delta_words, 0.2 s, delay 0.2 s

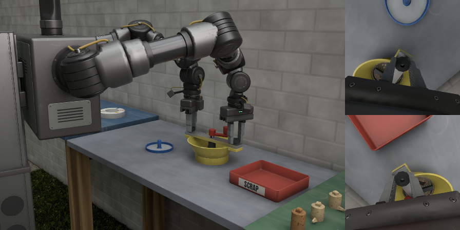R 224 405 1269, 0 100 0, -91 0 -42, 29. L 75 405 1421, 0 100 0, 46 0 89, 30. Base. Camera 508, 0 24 97, 100 0 0

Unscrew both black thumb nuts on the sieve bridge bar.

R right 1 near 1 ccw 55 close 10 L away 1 ccw 55 close 8 B500500500
